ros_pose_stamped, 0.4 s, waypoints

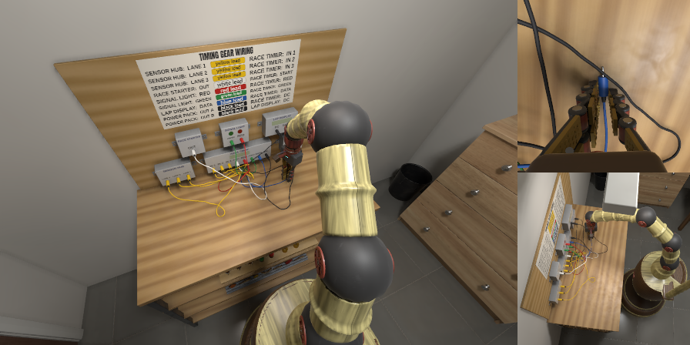R 602 -211 22, 0 0 -100, -98 -21 0, 12. Base. Head -22 48. Camera 51 160 779, 62 -25 -74, -37 -93 0
pose: {position: {x: 0.6021, y: -0.2114, z: 0.0215}, orientation: {x: 0.777, y: -0.630, z: 0.000, w: 0.001}}
gripper: {position: 0.0124}
base: {forward: 0.0000, left: 0.0000, turn_left: 0.000}
head: {pan: -0.378, tilt: 0.835}

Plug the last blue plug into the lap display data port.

pose: {position: {x: 0.5985, y: -0.2216, z: 0.1270}, orientation: {x: 0.876, y: -0.483, z: 0.001, w: -0.001}}
gripper: {position: 0.0000}
base: {forward: 0.0002, left: 0.0000, turn_left: 0.000}
head: {pan: -0.376, tilt: 0.835}
